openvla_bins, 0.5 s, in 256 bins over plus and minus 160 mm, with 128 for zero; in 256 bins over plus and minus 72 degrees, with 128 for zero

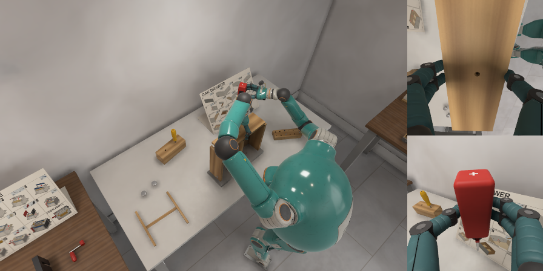R 227 -255 1520, -89 -14 43, 38 -75 55, 35, tips 0 -26 144, 12 26 147, -12 26 146. L 189 -22 1379, 1 60 80, 65 60 -46, 88, tips 0 53 146, 12 -51 147, -12 -51 147. Base. Camera 1403, -2 -60 -80

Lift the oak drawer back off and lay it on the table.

128 128 128 128 128 128 40 128 128 128 128 128 128 128 128 128 79 149 96 127 106 99 147 128 128 128 128 128 128 128 128 128 128 128 128
